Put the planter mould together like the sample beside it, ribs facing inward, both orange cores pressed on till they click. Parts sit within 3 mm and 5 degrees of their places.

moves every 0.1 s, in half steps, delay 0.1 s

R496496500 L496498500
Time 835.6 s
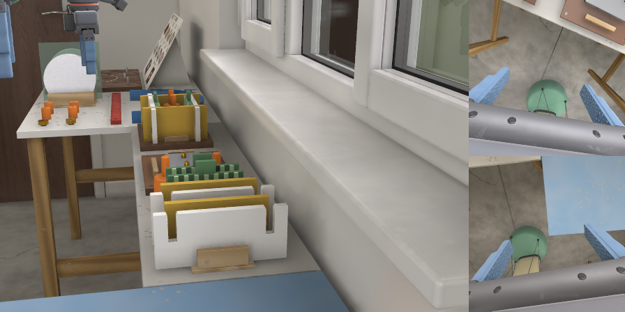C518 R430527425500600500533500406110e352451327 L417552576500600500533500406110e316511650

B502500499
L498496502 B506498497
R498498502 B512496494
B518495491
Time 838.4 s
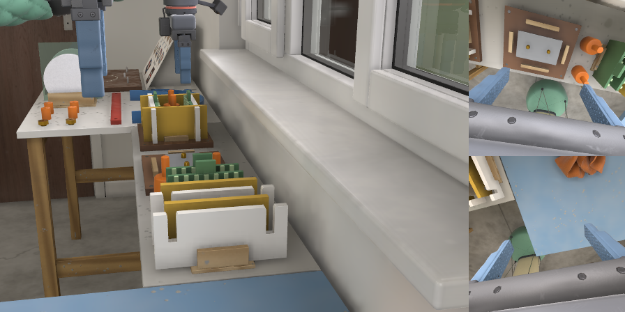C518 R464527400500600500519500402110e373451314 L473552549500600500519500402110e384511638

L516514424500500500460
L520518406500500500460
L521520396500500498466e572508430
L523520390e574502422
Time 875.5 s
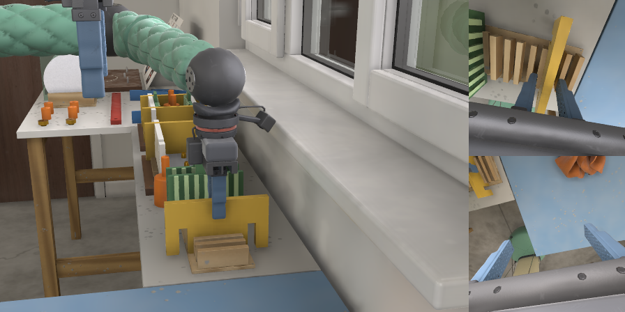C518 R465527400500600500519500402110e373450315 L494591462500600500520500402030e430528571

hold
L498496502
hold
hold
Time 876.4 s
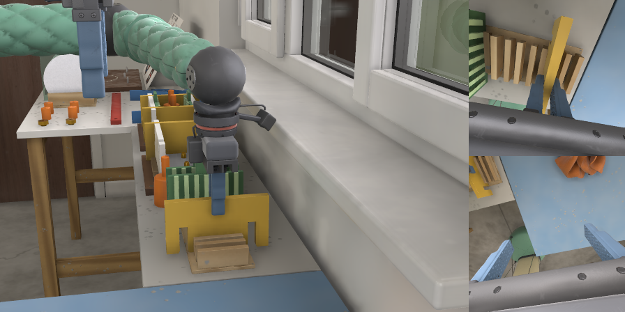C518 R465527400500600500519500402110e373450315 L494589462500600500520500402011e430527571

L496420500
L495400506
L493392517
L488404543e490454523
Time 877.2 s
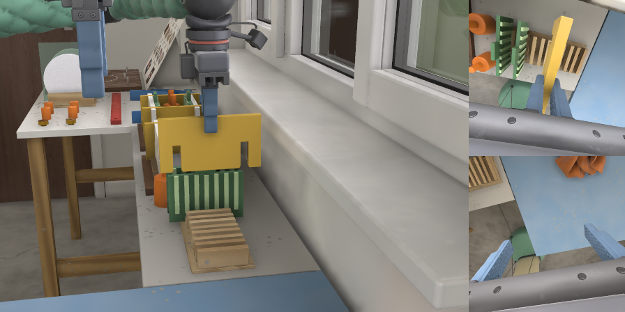C518 R465527400500600500519500402110e373450315 L490560477500600500520500402011e424512583

L471494613
L471496611
L471496611e451506582
L473494611e448506579
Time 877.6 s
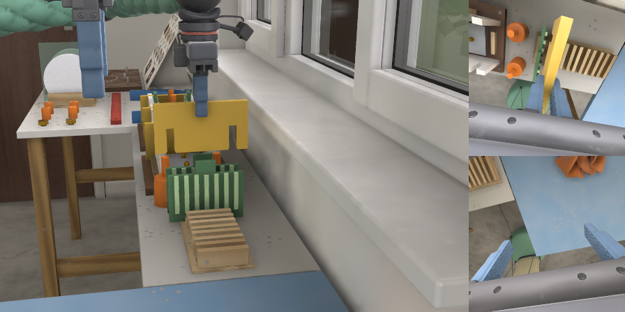C518 R465527400500600500519500402110e373450315 L485559500500600500520500402011e415512602

L473496611e448506573
L473498609
L473496605
L476500596
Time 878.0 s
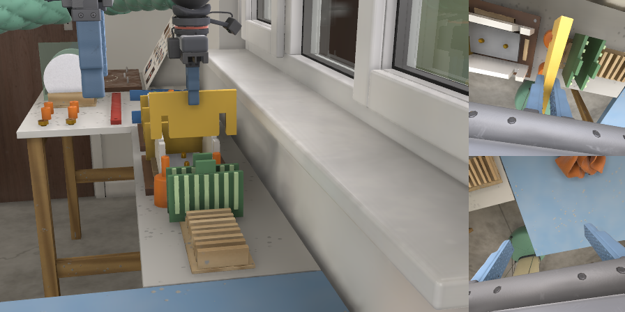C518 R465527400500600500519500402110e373450314 L480559523500600500520500402011e403513620

L479504582
L485510557
L491512533
L495508512
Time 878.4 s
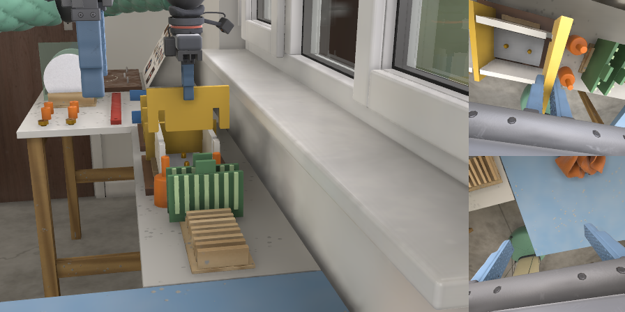C518 R465527400500600500519500402110e373451314 L476561538500600500520500402011e393515631

L496500504
hold
hold
hold
L496508502
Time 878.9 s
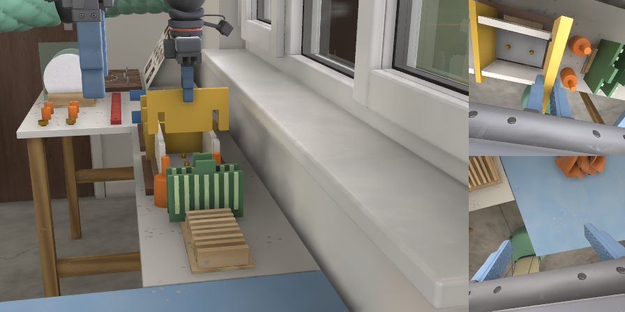C518 R465527400500600500519500402110e373451314 L476562539500600500520500402011e391516632

L496520502
L496530502
L496534502e504514498
L496536502
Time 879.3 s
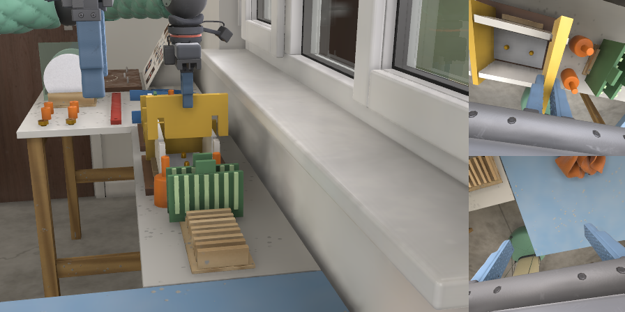C518 R465527400500600500519500402110e373451314 L476566539500600500520500402011e391518633

L498530500
L498526500
L498526500
L496528502
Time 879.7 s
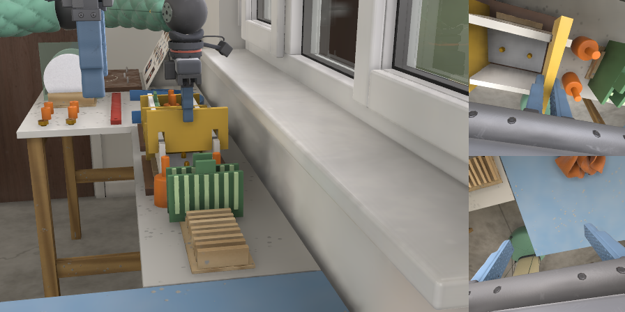C518 R465527400500600500519500402110e373451314 L476573539500600500520500402011e391520633

L498526502
L498524502
L498524500
L496526500
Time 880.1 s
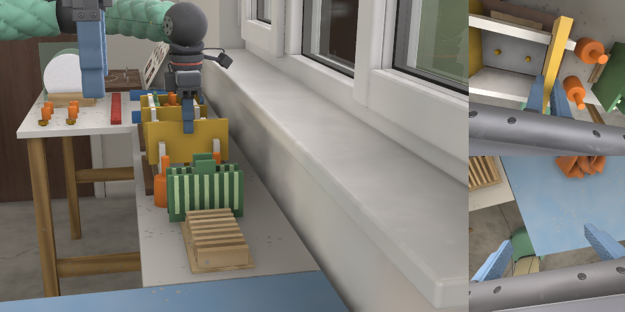C518 R465527400500600500519500402110e373451314 L476579539500600500520500402011e391523633

L498524502
L498522502
L498520502
L496520500
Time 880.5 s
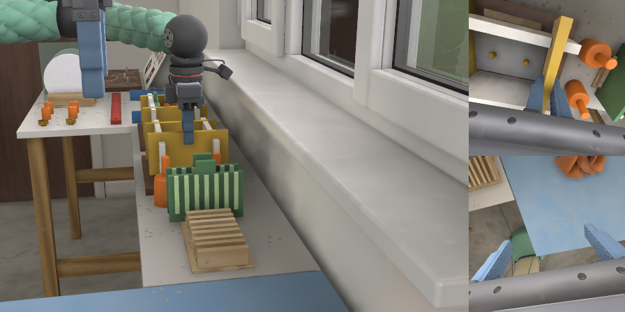C518 R465527400500600500519500402110e373451314 L476585539500600500520500402011e391526633

L496516500
hold
L498500502
hold
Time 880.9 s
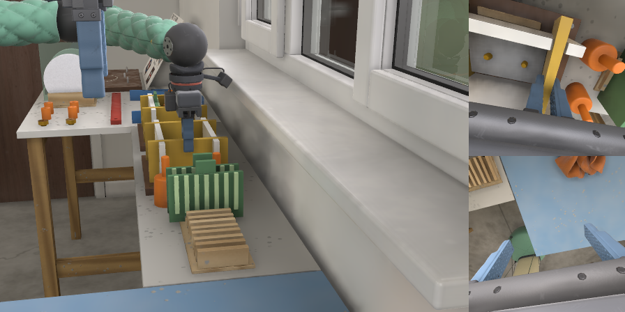C518 R465527400500600500519500402110e373451314 L476588539500600500520500402011e391528633

hold
L498500502500500500519
hold
hold
L498496500
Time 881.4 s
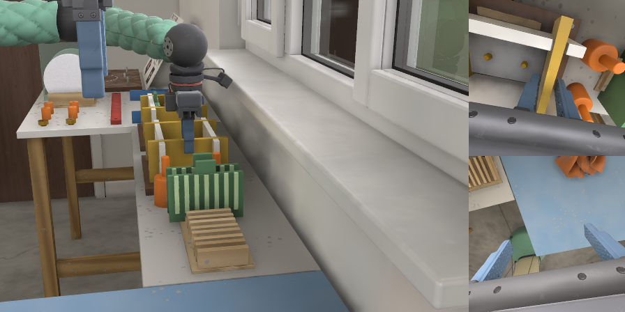C518 R465527400500600500519500402110e373451314 L476589539500600500520500402030e391528633

hold
hold
hold
hold
L498486502
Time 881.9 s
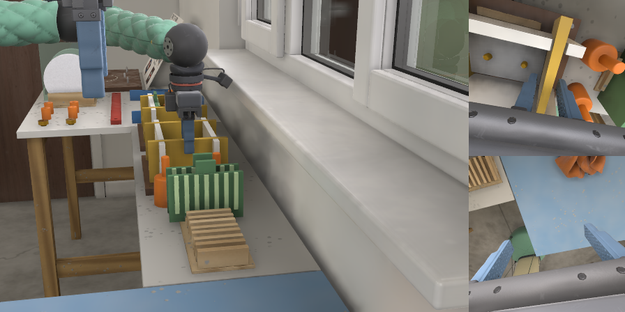C518 R465527400500600500519500402110e373451314 L476588539500600500520500402030e391528633

L498470500
L499444492
L504426478e520466480
L512422447
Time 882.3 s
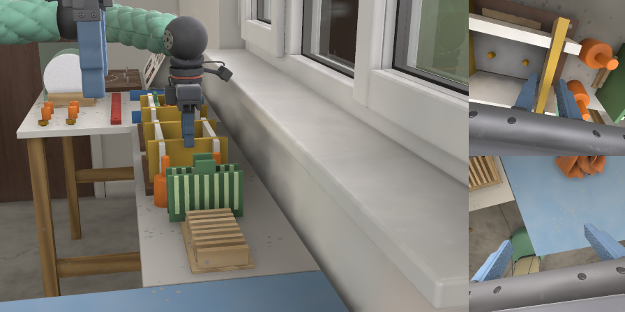C518 R465527400500600500519500402110e373451314 L476583538500600500520500402030e392526633

L519436420
L526462400
L529474391
L527486389
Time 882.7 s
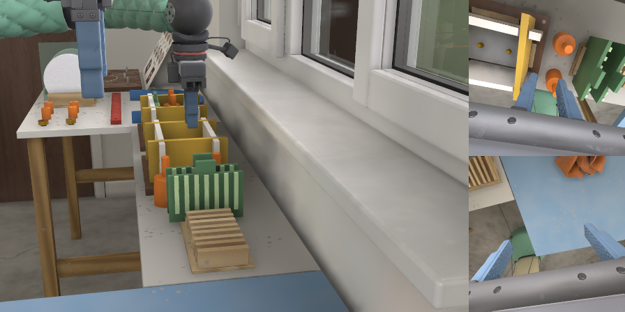C518 R465527400500600500519500402110e373451314 L480571523500600500520500402030e401519622

L526490398e563494412
L522496406
L519498416
L513504439500500498500
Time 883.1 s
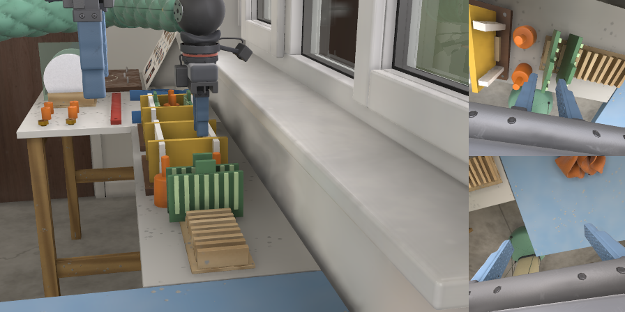C518 R465527400500600500519500402110e373451315 L486569502499600500520500402030e414517606

L507506465
L503504490
L498500498
hold
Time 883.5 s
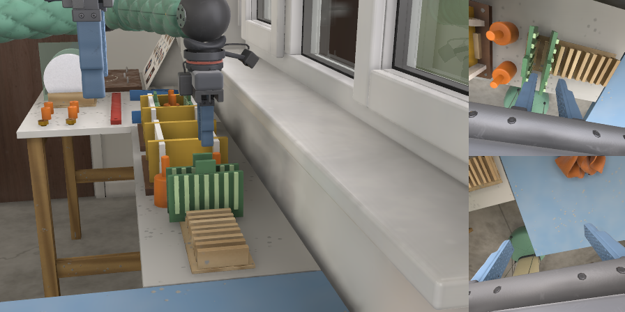C518 R465527400500600500519500402110e373450315 L488571492500600500520500402030e418518598

hold
L498506500
L498514500
L498528502
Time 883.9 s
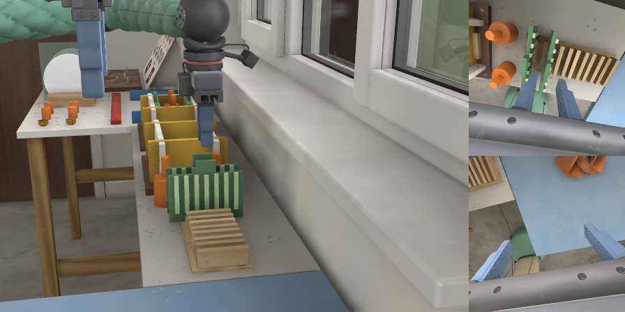C518 R465527400500600500519500402110e373450315 L488571492500600500520500402030e418518598

L496538502
L496544502
L496536500
L498528500
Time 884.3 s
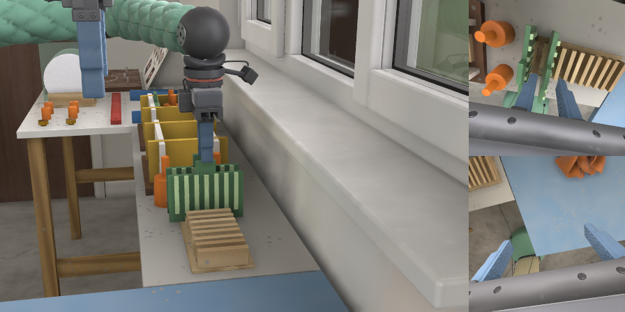C518 R465527400500600500519500402110e373450315 L488579492500600500520500402030e418522598

L498520500
hold
hold
hold
